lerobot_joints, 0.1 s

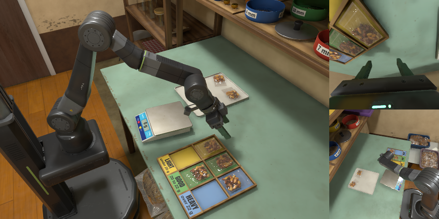R joints 28 39 75 -5 33 7, 614 -376 77, 47 -29 -83, 53 85 0, 72. Torso joints 302. Base. Camera 161 -865 781, 28 68 -68, 90 -42 -5
{"j1.pos": 27.7, "j2.pos": 38.6, "j3.pos": 75.1, "j4.pos": -4.5, "j5.pos": 32.7, "j6.pos": 7.1, "grip.pos": 66, "t1.pos": 302.0, "forward.pos": 0.0, "left.pos": 0.0, "turn_left.pos": 0.0}

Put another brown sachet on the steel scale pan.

{"j1.pos": 23.0, "j2.pos": 40.2, "j3.pos": 75.2, "j4.pos": -18.4, "j5.pos": 32.8, "j6.pos": 29.9, "grip.pos": 66, "t1.pos": 302.0, "forward.pos": 0.0, "left.pos": 0.1, "turn_left.pos": 0.0}
